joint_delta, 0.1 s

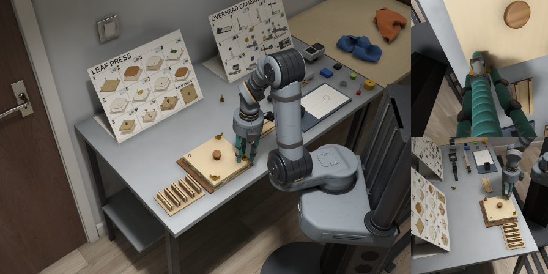R joints -22 82 12 138 -9 34 -140, 327 -152 861, 0 -1 -100, 95 -31 0, 36. Torso joints 692. Base. Camera 376 953 2057, 6 -70 -71, -100 -9 1

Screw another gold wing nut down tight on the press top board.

R501498498503500499475473 B500500500
